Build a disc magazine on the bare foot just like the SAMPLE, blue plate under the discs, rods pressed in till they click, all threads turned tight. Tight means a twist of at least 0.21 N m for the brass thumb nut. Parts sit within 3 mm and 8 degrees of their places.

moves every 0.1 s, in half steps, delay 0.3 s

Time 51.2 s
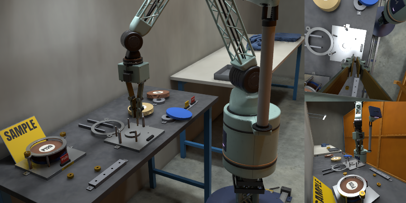C522 R475658604499600498584499445009e552488629

R524564548
R511558523
R504544509
R500520500
R500508500
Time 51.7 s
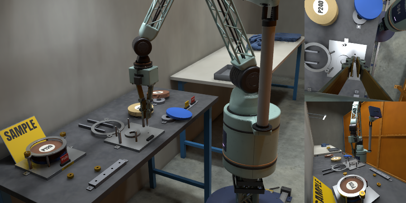C522 R485670623500600498584499445009e552488637

hold
hold
R500512500
R500522500
R498526500
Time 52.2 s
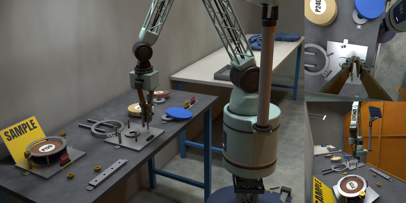C522 R485674623500600500584500445009e547490636

R500522500
R500518500
R500516500
hold
hold
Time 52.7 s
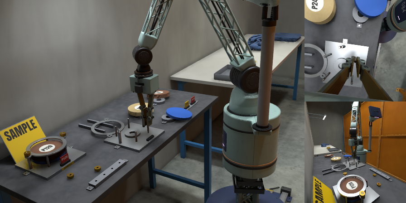C522 R484679623500600500584500445009e543492635

hold
R500500500
R500500500500500500510
hold
hold
hold
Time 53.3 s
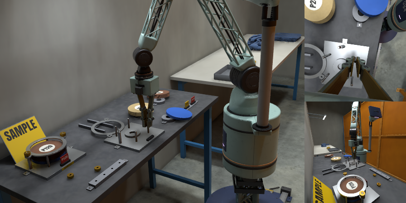C522 R485681623500600500584500445009e541493635

R500498500
R500484500
R500470500
R500464500
R500472500
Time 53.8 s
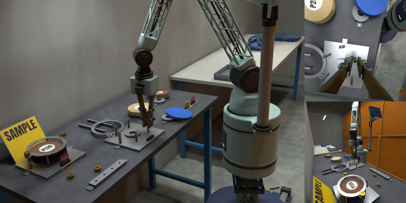C522 R485680623500600500584500445019e541493635

R500484500
hold
hold
hold
R500500500500500500481
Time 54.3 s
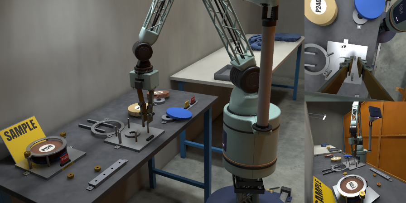C522 R485673623500600500584500445019e547490636

hold
hold
hold
hold
hold
R500502500
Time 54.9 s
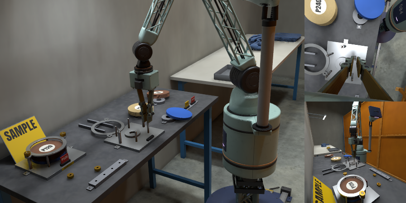C522 R484674623500600500584500445006e547490636

R500508500
R500516500
R500524500
R500524500
R502524500
R502522500
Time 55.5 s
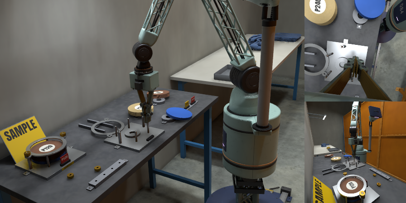C522 R484675623500600500584500445000e546491636

R502508500
R500494500
R500492500
R500492500
hold
hold
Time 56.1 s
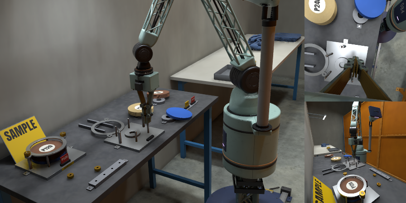C522 R484675623500600500584500445000e546491636

R500480500500500500540
R500462500500500500540
R502454500500500500540
R500466500500500500540
R498480500500500500540
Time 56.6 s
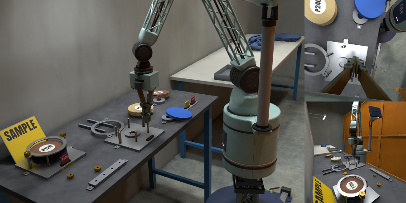C522 R484673623500600500584500445000e548490636

R500492500500500500540
R498500500500500500540
R500500500500500500540
R500500500500500500540
R500502500500500500540
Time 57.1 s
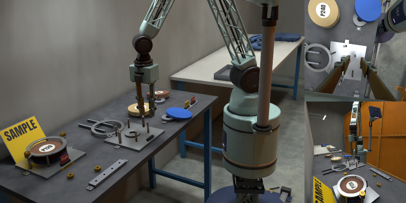C522 R484666623500600500584500445052e554487638

R500500500500500500540
R500500500500500500540
R500500500500500500540
R500500500500500500537
hold
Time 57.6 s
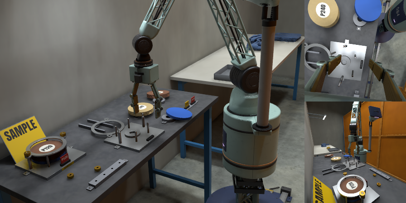C522 R484666623500600500584500445117e554487638

B498495501
B494487504
B489477507
R502500500 B484467509
R500502500500500500500 B480458511
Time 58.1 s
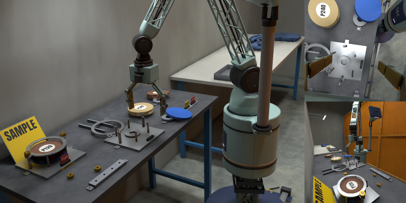C522 R485666623500600500584500445176e555487638

R502500500 B476451513
B472445515
B470441517
B468438518
B466437518
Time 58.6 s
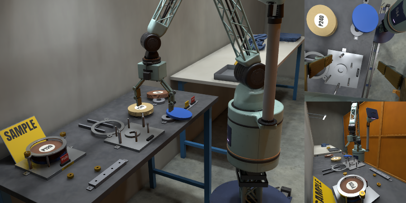C522 R496666635500600500586500448176e565487651

B465438518
B465440517
B466443517
B468447516
B471453514
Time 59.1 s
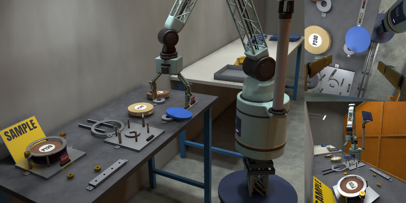C522 R518666656500600500589500454176e586487677

B475461511
B479469509
R498500500 B485478507
B491486505
hold
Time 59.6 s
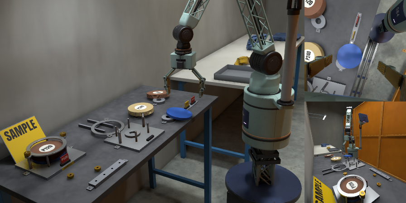C522 R537666675500600500591500458176e604487699

hold
hold
hold
hold
R498496500500494502500
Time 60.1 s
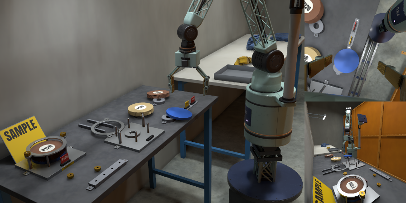C522 R542666679500600500592500460176e608487705

R498492500500486502500
R495494497501476504500
R489500495501470506500
R485508495501466506500
R485512495503464507500
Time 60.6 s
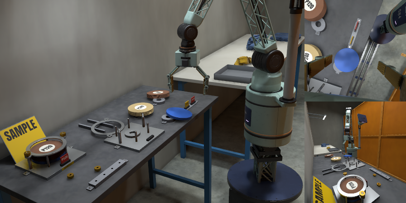C522 R542665679499600500594501466176e609486705

R481516492503464507500
R481518492502464509500
R479520493502464509500
R481522492503464507500
R481520492505464507500
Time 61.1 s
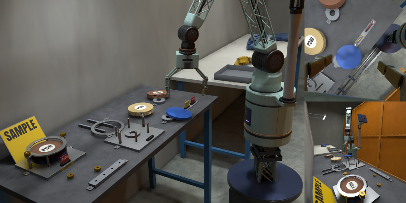C522 R538667677493600500600507497176e608487703

R481522492504464509500
R485522493504464509500
R485522495504464509500
R489520495505468507500
R493518496503476505500
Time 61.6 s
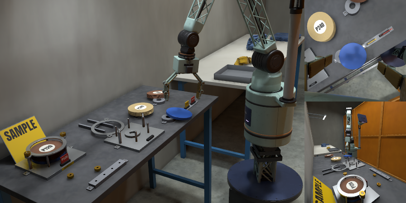C522 R533673675487599500595512530176e603490700

R496520499501484504500
R498520500502492502500
R500514500
hold
hold
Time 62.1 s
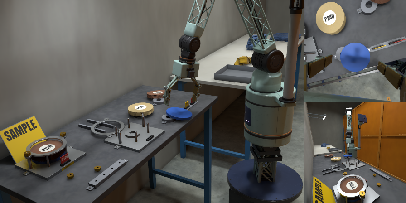C522 R530679674483599500585515551176e599492698

hold
R498514502
R494530501500500502500
R490546500
R492548500
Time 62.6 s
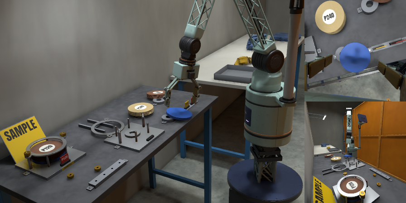C522 R530680674483598500584515552176e597493697

R494540501
R496528501
R498512500
R498504500
hold
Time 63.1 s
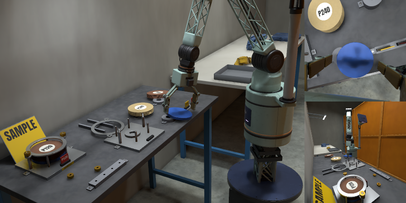C522 R528690674482598500584515551176e588499693

hold
hold
hold
R500500500500500500460
R500500500500500500460
R500500500500500500460
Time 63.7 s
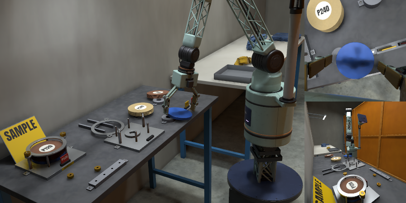C522 R528691674482598500584515551176e586500693

R500500500500500500469
hold
hold
R500490500
R500470500
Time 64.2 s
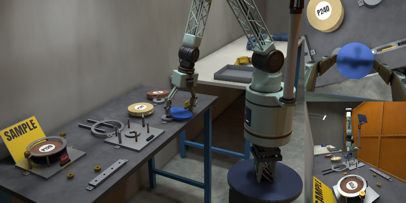C522 R528691674482598500584515552148e586500693

R491446494498504500500
R479426483497512497500
R459430464497522495500
R436446445495528493500
R421466433495532495500
R415474430495532495500
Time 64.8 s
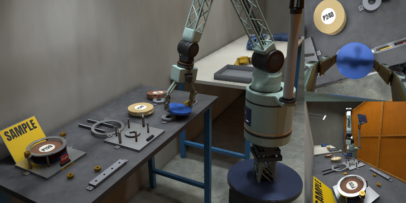C522 R526682673482598500586516548148e593495696

R416476428494530499500
R415478430494530499500
R417478430494530499500
R415476430494530499500
R416476428494530499500
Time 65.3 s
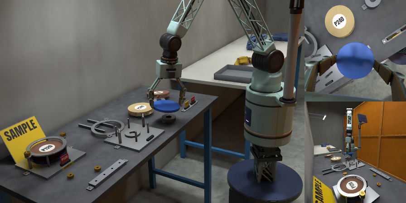C522 R508672657490599501597510522148e587500690

R417478430496530499500
R417480430496532499500
R415480430496532499500
R417486430497532497500
R421496433497534497500
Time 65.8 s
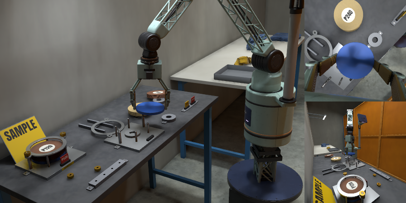C522 R486666639495600501600505494148e575511681

R436518447496530499500
R462544467496520501500
R485554486497510503500
R497546497
R502524500
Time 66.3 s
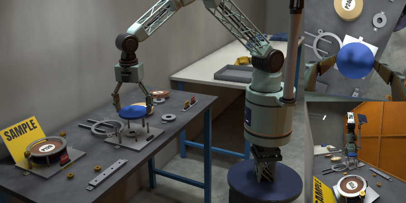C522 R467664622501600502594499465148e560528671

hold
R502500500
hold
hold
R500510500
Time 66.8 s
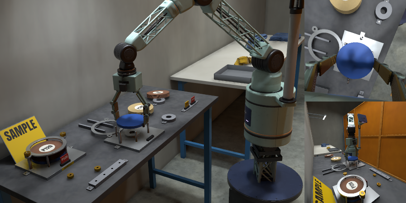C522 R465674621500600500592500461148e556532669

R500520500
R498524500
R500518500
R500522500
R500532500
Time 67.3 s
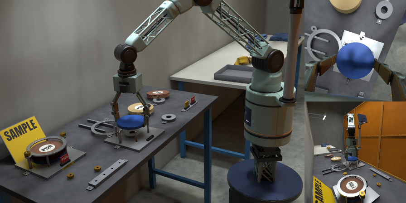C522 R465676621500600501592500461148e555533668

R500538500
R500536500
R500528500
R502520500
hold
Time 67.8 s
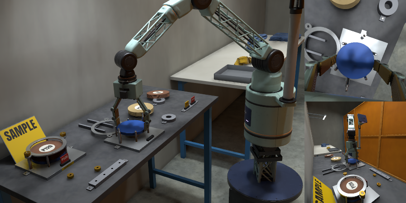C522 R464684621500600501592500461148e553537667

hold
R500506500500500500527
hold
hold
hold
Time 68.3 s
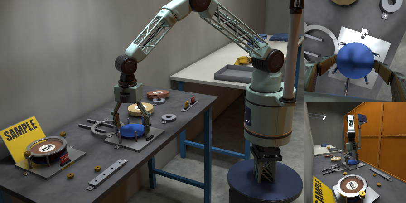C522 R464688621500600500592500461148e551539666

R500498500
hold
R500496500
R500478500
R501456504
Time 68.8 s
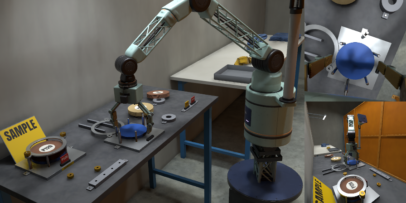C522 R465689621500600500592500461175e551539666

R504430517498502500500
R508422537
R516438567496504499500
R524464594496506499500
R527486610497506497500
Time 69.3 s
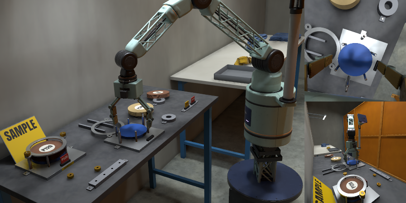C522 R465681622500600500592500460176e554535669

R528492613498506498500
R528498613498506498500
R528500613498506498500
R528502615498504498500
R528502613499504496500
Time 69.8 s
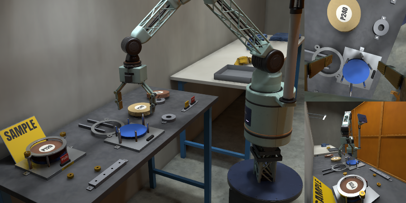C522 R470672644499600496590499456176e561520684

R528502613501506496500
R527502610500506498500
R529504611500506498500
R528504613500504498500
R528504613499504496500
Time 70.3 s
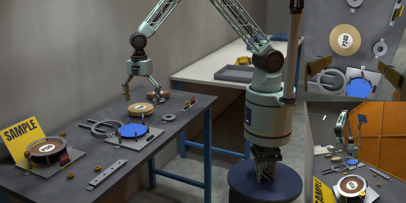C522 R478672673500600493588497452176e566512702

R528502613499506496500
R526504612500506498500
R527502610500506498500
R528502613500504498500
R528504613500504498500
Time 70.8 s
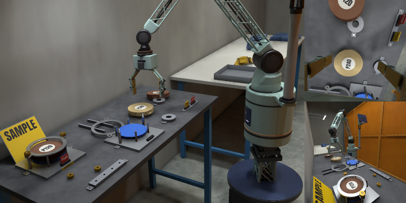C522 R484673699500600490586495449176e570507718

R529504611500506498500
R528504613501506496500
R526504612501504496500
R527504610500504498500
R525506598500506498500
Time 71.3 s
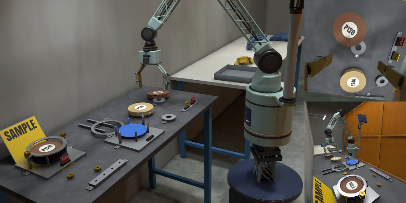C522 R492674731500599487583493445176e573504735

R521512582
R511522550
R504526519502500498500
R500520500
hold
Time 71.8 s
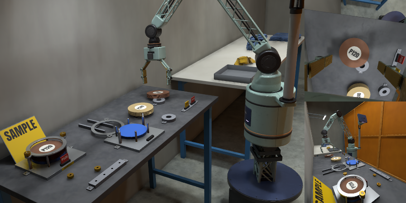C522 R499675757500599484581491442176e576504750

R500500498
hold
hold
hold
R498500500
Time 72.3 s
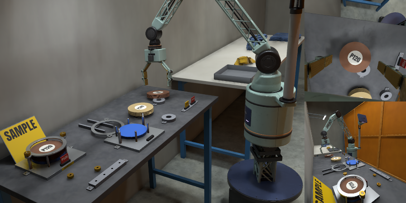C522 R499679759501599485581491442176e573506752

hold
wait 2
R500514500
R500532498
R501548496
R503550495502500498500
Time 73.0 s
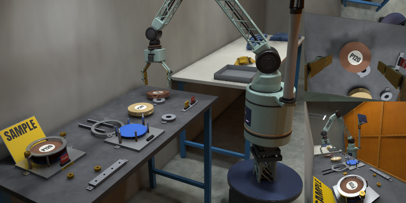C522 R499679759501599485581491442176e573506752

R503542497
R501530496
R500514498
hold
hold
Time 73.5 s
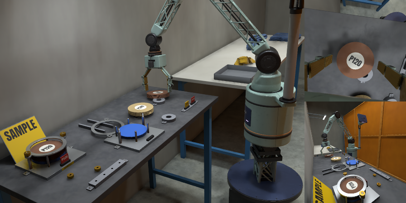C522 R499689758502599486581490442175e567511752

hold
R500500500500500500460
hold
hold
hold
